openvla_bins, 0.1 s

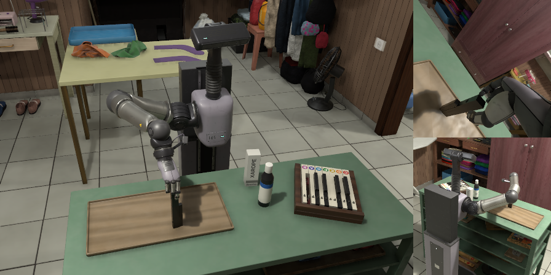R -104 173 1147, -1 84 55, 36 51 -78, 23, tips 12 14 104, 13 64 105, 5 36 63, -8 34 55. Base. Camera 945, 2 -83 -55

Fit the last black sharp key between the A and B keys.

128 128 128 128 128 128 51 128 128 128 128 128 128 128 128 128 128 128 128 128 128 128
